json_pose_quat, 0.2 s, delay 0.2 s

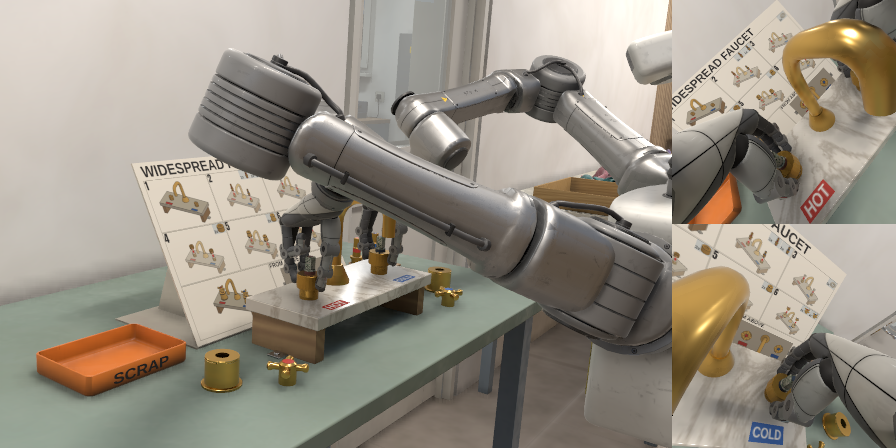R 556 -98 110, -1 2 -100, 96 -28 -1, 40, tips 14 23 134, 25 79 136, 7 80 136, -11 45 63. L 556 105 109, -1 1 -100, -96 29 1, 39, tips 14 -23 134, 26 -77 136, 6 -79 135, -11 -45 63. Base. Camera -113 996 428, 56 -80 -21, -81 -58 5
{"right": {"position": [0.556, -0.098, 0.110], "rotation": [0.009, -0.800, -0.600, -0.003], "gripper": 0.040, "thumb": [0.014, 0.023, 0.134], "index": [0.025, 0.079, 0.136], "middle": [0.007, 0.080, 0.136], "ring": [-0.011, 0.045, 0.063]}, "left": {"position": [0.556, 0.105, 0.109], "rotation": [0.001, -0.597, 0.802, 0.007], "gripper": 0.039, "thumb": [0.014, -0.023, 0.134], "index": [0.026, -0.077, 0.136], "middle": [0.006, -0.079, 0.135], "ring": [-0.011, -0.045, 0.063]}, "base": [0.000, 0.000, 0.000]}

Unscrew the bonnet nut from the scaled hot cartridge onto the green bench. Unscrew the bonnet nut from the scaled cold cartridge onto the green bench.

{"right": {"position": [0.557, -0.096, 0.109], "rotation": [0.000, -0.932, -0.363, 0.003], "gripper": 0.019, "thumb": [0.014, 0.031, 0.134], "index": [0.025, 0.071, 0.135], "middle": [0.007, 0.073, 0.135], "ring": [-0.011, 0.043, 0.071]}, "left": {"position": [0.558, 0.108, 0.109], "rotation": [0.002, -0.365, 0.931, -0.003], "gripper": 0.020, "thumb": [0.015, -0.033, 0.133], "index": [0.025, -0.068, 0.134], "middle": [0.007, -0.075, 0.134], "ring": [-0.011, -0.044, 0.070]}}
